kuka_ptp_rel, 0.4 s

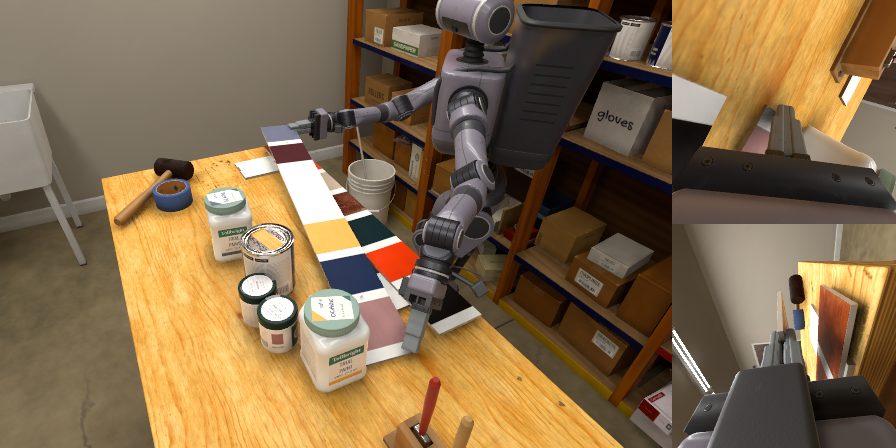R joints 56 -15 -63 56 -23 -17 150, 595 226 1028, 72 70 0, 6 -6 -100, 7. L joints -32 72 78 33 40 -55 -93, 85 962 974, 10 69 -72, 25 68 69, 0. Torso joints 375. Camera 88 1484 1588, 22 -79 -57, -96 -28 2

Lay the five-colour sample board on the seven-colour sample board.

R: PTP_REL {A1 3.04, A2 3.25, A3 -4.47, A4 4.77, A5 8.65, A6 -4.51, A7 -1.30}
R: GRIP(0.3)
L: PTP_REL {A1 -8.60, A2 -6.21, A3 14.78, A4 18.74, A5 -5.66, A6 -11.00, A7 3.05}
L: GRIP(15.0)
